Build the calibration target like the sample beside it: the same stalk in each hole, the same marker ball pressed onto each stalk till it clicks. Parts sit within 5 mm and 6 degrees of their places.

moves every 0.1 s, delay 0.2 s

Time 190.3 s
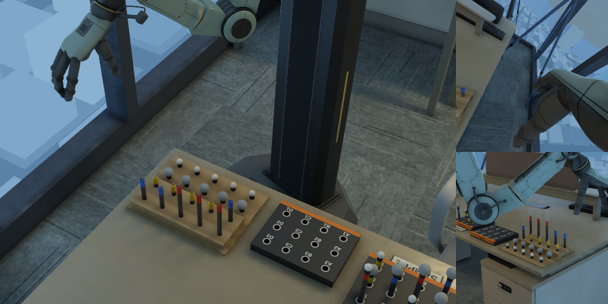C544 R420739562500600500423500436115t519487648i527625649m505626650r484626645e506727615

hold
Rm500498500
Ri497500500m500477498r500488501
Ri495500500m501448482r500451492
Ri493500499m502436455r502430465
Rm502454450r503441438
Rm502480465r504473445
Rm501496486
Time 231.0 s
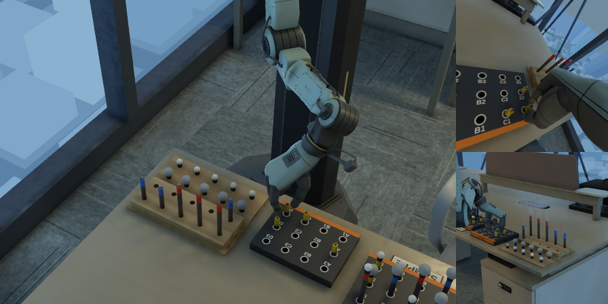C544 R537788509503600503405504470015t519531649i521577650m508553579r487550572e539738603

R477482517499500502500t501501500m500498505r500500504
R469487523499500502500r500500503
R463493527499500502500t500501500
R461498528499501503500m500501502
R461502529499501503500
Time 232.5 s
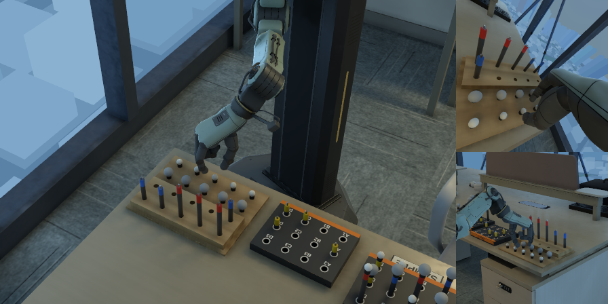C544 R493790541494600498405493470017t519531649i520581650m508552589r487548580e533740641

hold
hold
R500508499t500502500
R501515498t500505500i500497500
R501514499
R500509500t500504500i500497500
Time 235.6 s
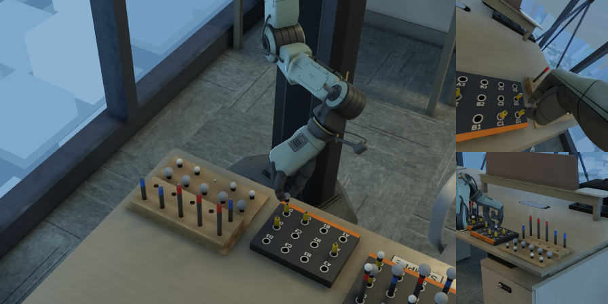C544 R537781509493600498409493459001t519543648i521571649m508554576r487552568e538739607

hold
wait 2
R501500501496500503500
R502501502494500505500
R501502502496500503500
R500502500
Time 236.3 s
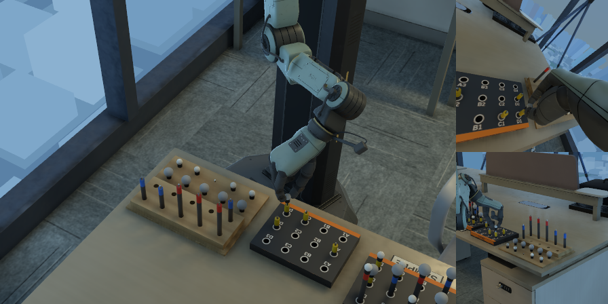C544 R538781509491599494410489459001t519543648i521571649m508554575r487552567e538740609

R500503500
R500503500
R500504500
R500504500
hold
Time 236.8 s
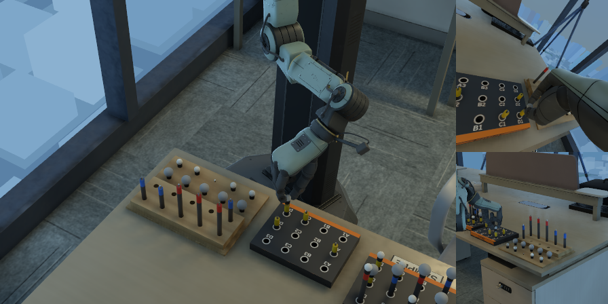C544 R538782509489599492410487459001t519543648i521571649m508554575r487552567e538740610

hold
R500500500
hold
Rt501506498i501494498
R500501500t500502499i500498499
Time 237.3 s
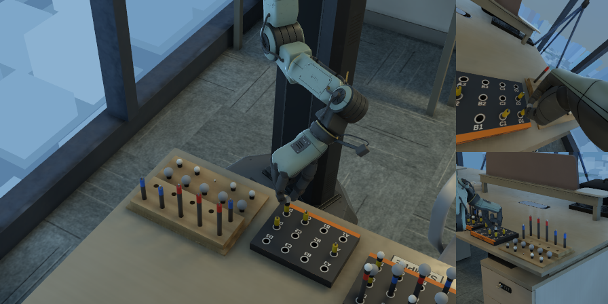C544 R538783509489599492410487459001t519543648i521571649m508554575r487552567e538740610

Rt500499500i500501500
hold
Ri500501500
Rt500499500
R500499500
R500495500
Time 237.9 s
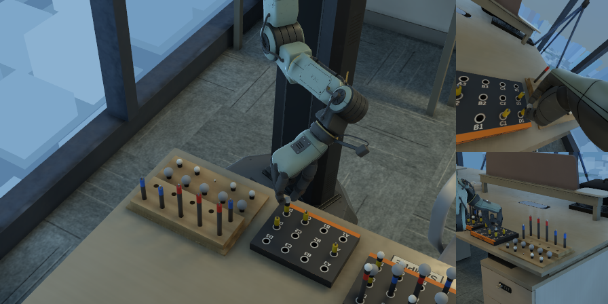C544 R538784509489599492410487459004t519541648i521573649m508554575r487552567e538740610

R500491500
R499489500503500498500
R498490499506499496500
R498494499504499497500
R499498500i500499500
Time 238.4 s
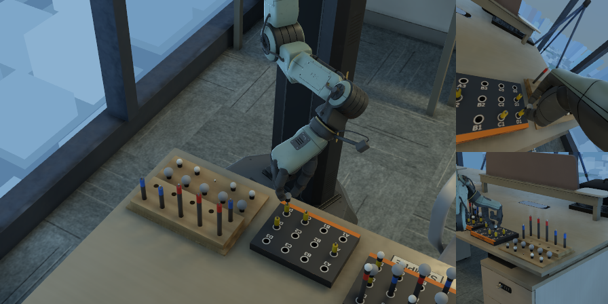C544 R538779509493600496410491458004t519540648i521573649m508554575r487552567e538739608

Rt500499500m500500502r500499502
hold
R500500500i499502501m500499506r500498505
Rt501503501i500499501m499499513r500497511
R500501500i500497500
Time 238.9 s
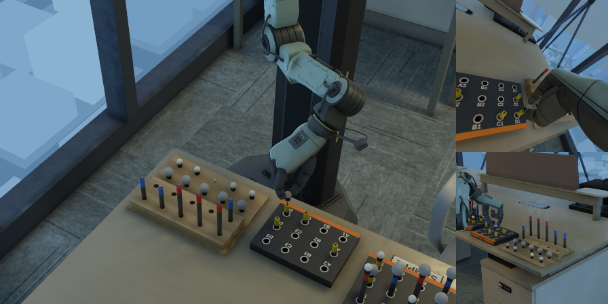C544 R537779509493600497410493458005t519539648i521573650m508554577r487551569e538739608

R500502500t501504500i501494500
Rt500506500i501494500m500500502
Ri501495500
Rt500505500i501494500
Rt500502500i500496500
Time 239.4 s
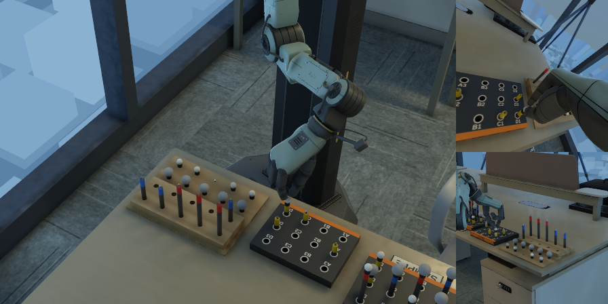C544 R537779509493600497410493458000t520546649i522567650m508552590r487548580e538739608

Rt501515494i502484494m500500498r500500498
Rt503529487i505471486m500500496r500500496
Rt504531486i506470485
R500504500t502522491i504479490m500500496r500500496
R499510501t502513495i503487495m500500496r500500497
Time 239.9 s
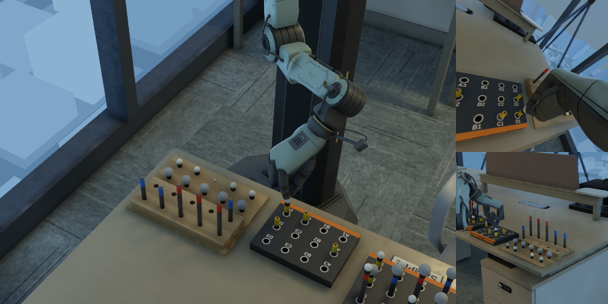C544 R537779509493600497410493458000t519550648i523562650m508552587r487548577e538739608

R499513502t501505497i501495498m500500496r500500497
R500515503t501502499i500497499m500500496r500501497
R500517503m501500497r500501497
R500516503t502503500m501500500r500501500
R499514502i500495499m500500503r500500502
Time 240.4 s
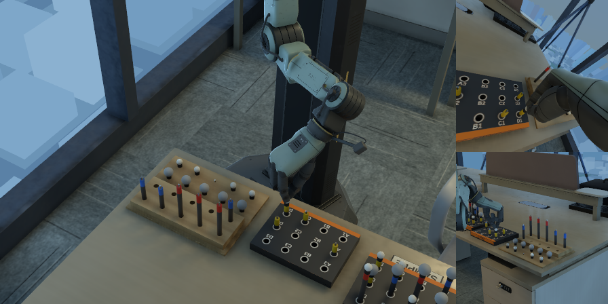C544 R537782509493600495410492458000t517551647i523562650m508553581r487549572e538739608

R499510502m500500504r500500503
R499505501i500495499
R499501500
R499497500t504506499i501495498m500500501r500500502
R499493500i501494498
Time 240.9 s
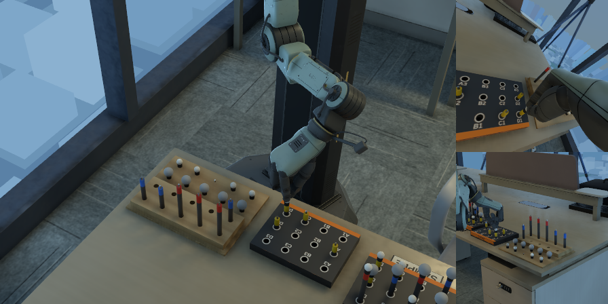C544 R538781509493600496410492458000t516549648i523562650m508552584r487549574e538740608

R499493501i501495498
Rt503504500i499499500m500500502r500499501
Rm500500503r500499502
Rt503503500i499501500r500499502
Rt503504499i500498499m500500502r500500502
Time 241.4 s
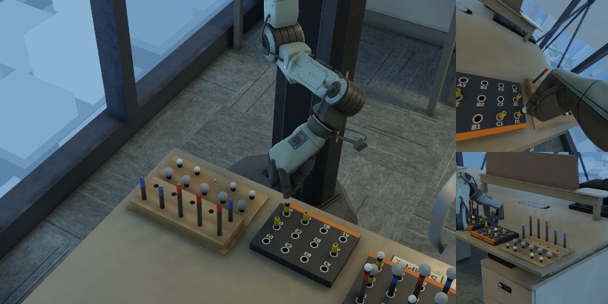C544 R537779509493600497410493458000t516548649i523561650m508552586r487549576e538739608

Rt503503500i500499500
Rt503502500m499500502r500500501
Ri500501500r500500501
Rm500500501
R498494501500501500500t503497500i500504501
R495489504t503489500i499513501
R488495510500502500500t503484499i497522501
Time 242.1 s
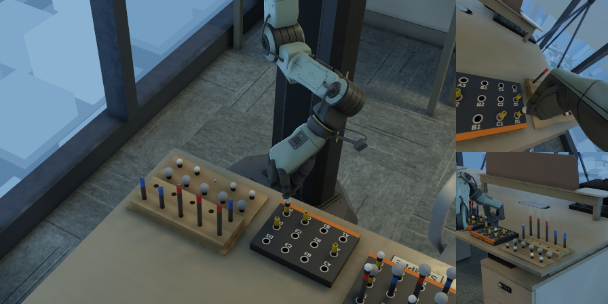C544 R537779509493600497410493458000t516548649i523562650m508552589r487548579e538739608

R480506517500504500500t501486499i498516499
R472514523500505500500
R467519526500506500500t500497500
R469520525500506500500
R474518521500505500500
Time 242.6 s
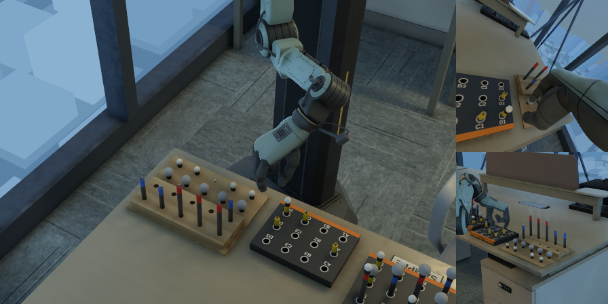C544 R527781518494600497407493464016t519532648i521581650m508552589r487548579e535741615

R484516513
R492514506500502501500
R497508502
hold
hold
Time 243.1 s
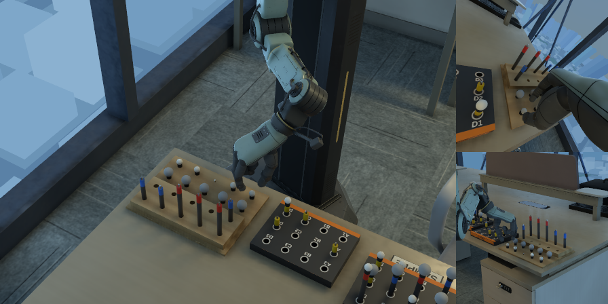C544 R517790526493600498405493470017t519531649i520581650m508552589r487548579e532741625

hold
hold
R500508500t500504500i500496500
R501516501t500506500i500494500
R501514501i500494500
R500509500t500504500i501494500
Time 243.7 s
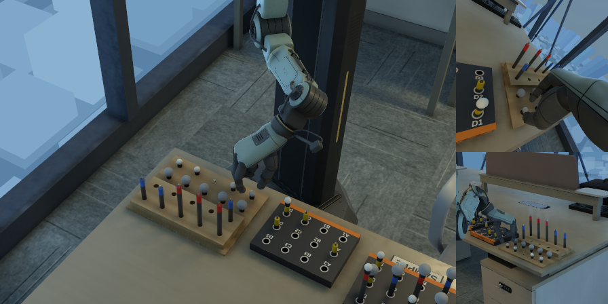C544 R517792526493600498405493471014t519533649i521580650m508552589r487548579e532741625

R500505500t500504500i501494500
Rt500504500i501494500
R500500500t500504500i501494500
Rt500502500i500496500
Rt500503499i500496498
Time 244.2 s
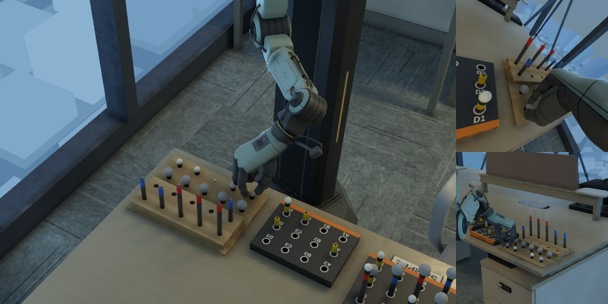C544 R517796526493600497405493470003t520539649i522570651m508552589r487548579e532741625

Rt501507498i501493497m500500497r500500497
R500499500t501511496i502490496m500500496r500500496
R500490500
R501480499500499500500t501510497m500500496r500500497
R506469495500498500500m500500496r500500497
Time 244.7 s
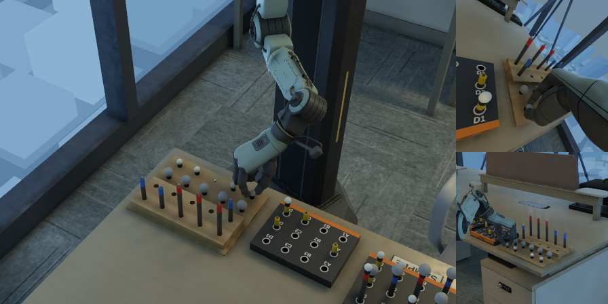C544 R517794526493600498405493470001t519541648i522569650m508552586r487548576e532741625

R512462491500497500500m500500496r500500497
R520462485501497500500m500500496r500501497
R528467479501496500500m500500496r500501497
R535475473500496500500
R538484471500497500500m500500497r500501497
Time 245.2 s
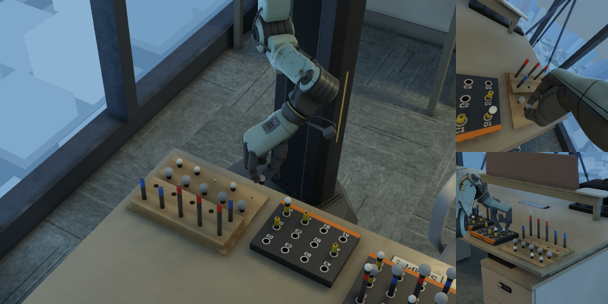C544 R526775520493600497407493465001t519541648i522569650m508553580r487549571e534741616

R539495471501497500500
R537504472500497499500m500501498r500501498
R528514479500497499500
R519520486500497499500
R509520493
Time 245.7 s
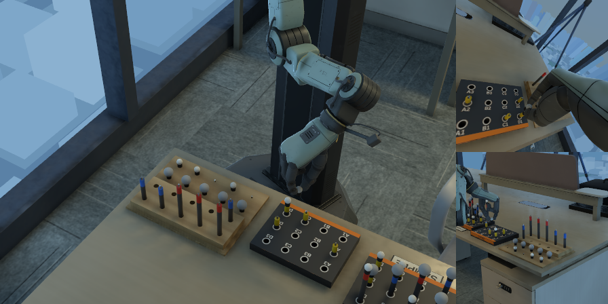C544 R545774504493600498409492460001t519541648i522569650m508554576r487551568e543737600

R503515498
R500508500
hold
Rt503510497r500501500
hold
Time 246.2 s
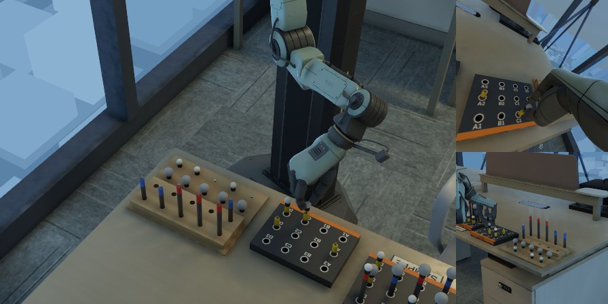C544 R548781502494600497409493458002t519541648i522569650m508554576r487551568e544737599

hold
R500503500
R499506501
R499506501
R500505500
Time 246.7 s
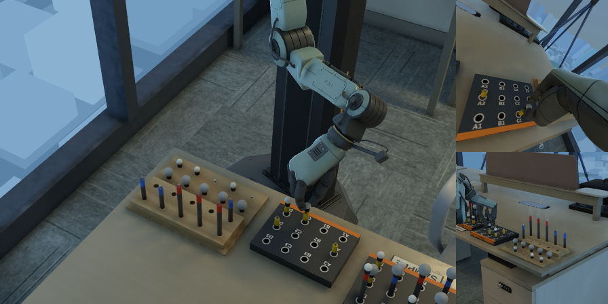C544 R548782503494600497409493458002t520541648i522569650m508554576r487552568e543737599

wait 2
R500500500
hold
Rt501507498i501493498
Rt500503499i500498499
R500501500t500499500i500501500
hold
Rt500499500i500501500
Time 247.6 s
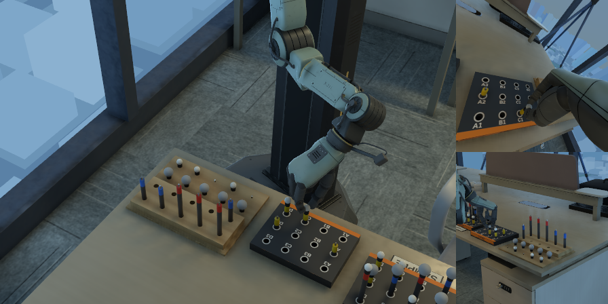C544 R548783503494600497409493458003t520540648i522569650m508554576r487552568e543737600

hold
R500499500t501498500i500502500
R500495500
R500490500t500499500m500500501r500500501
R500489500i499502500m500501504r500498505
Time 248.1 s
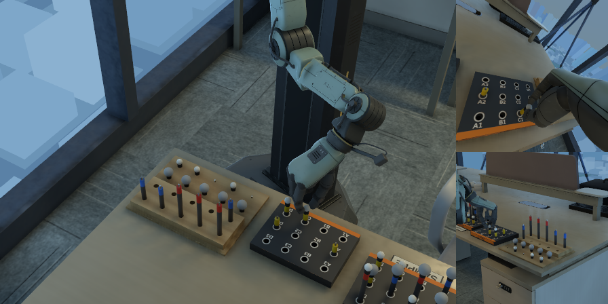C544 R548783503494600497409493458006t520538648i522571650m508554576r487552568e543737600

R501490500500499500500t499501500i499502500m500499505r500499506
R501494501i499502500m500499509r500499506
Rr500499506
R500500500m499501505r500498505
Rm499500503r500499504
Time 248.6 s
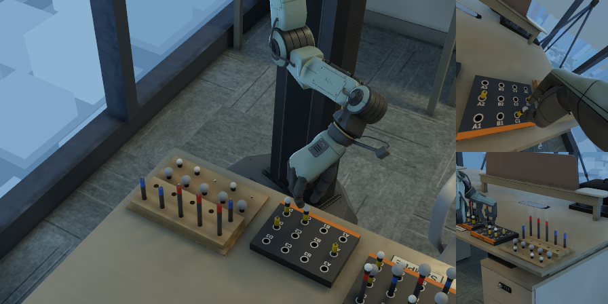C544 R548779503494600497410493458007t520538648i521574650m508553584r487550574e543737599

Ri500498500m500500503
Rt500504500i501495500
R500501500
Ri501495500m500500501
Rt500503500i500495500
Rt500503500i500495500
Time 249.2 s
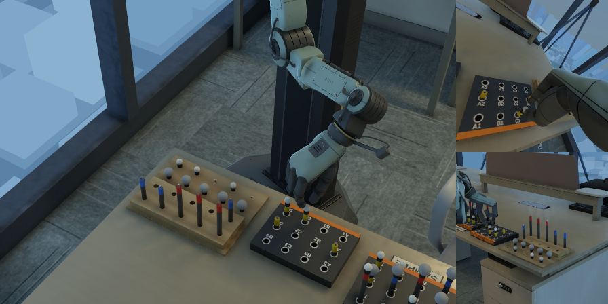C544 R548779503494600497410493458001t520541648i522570650m508553589r487549579e543737599

Rt500503500i501495500
Rt500503501i501495500
R500501500t499503501
Rt500504500
R500501500t500504499i500496499
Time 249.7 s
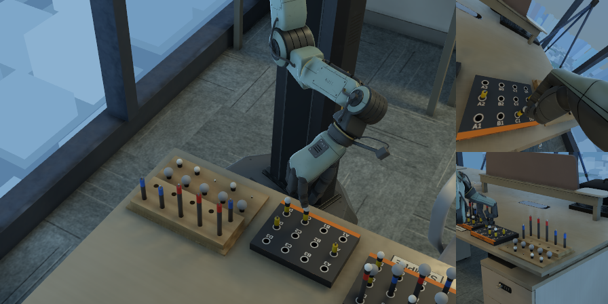C544 R548779503494600497410493458000t520545649i523563651m508553590r487549579e543737599

R500506501t501516494i502484494m500500497r500500498
R499511501t502519492i503480492m500499496r500500496
R499514502t501511496i502488496
R500517503t501505498i501494498m500500496r500500497
R500517503m500500496r500500497
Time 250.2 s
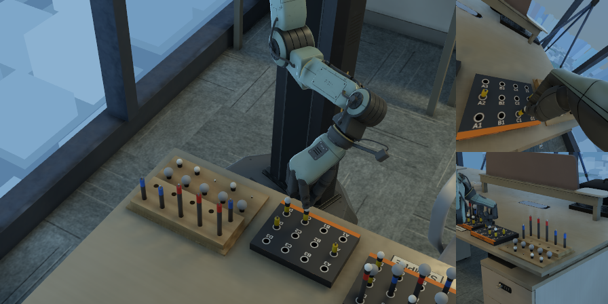C544 R548781503494600496410493458000t519549648i523560650m508552586r487549577e543737600

Rm500501498r500501498
R499513502r500501500
R499509502t502506499m500500502r500500502
R499504501
R500499500
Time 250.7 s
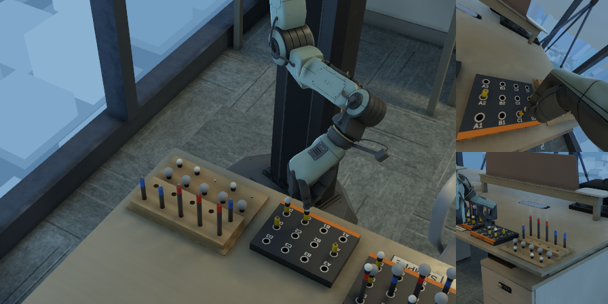C544 R548781503494600496410493458000t519547648i523559649m508553583r487550574e543737600

R500496500
R500494500t502509498i501495498m500500501
R500495500t502505499i500501500r500500501
Rt502505499m500500502r500500502
Rt502505499i500502501m500500502r500500502
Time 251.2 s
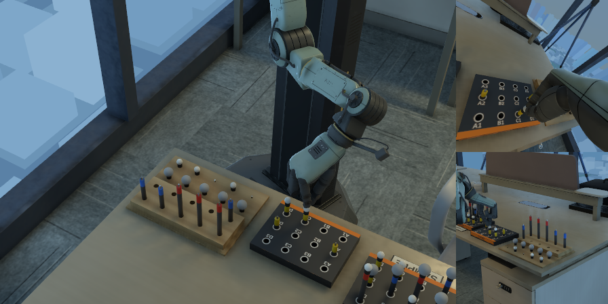C544 R548780503494600497410493458000t518546649i523559649m508552585r487549575e543737599

Ri500501500m500500502r500499502
Rm500500502
Rt502507498i500497499m500500501r500500501
Rt502504499i500501500m500500501
Rr500500501
R499497500500501500500t501502500i499504501
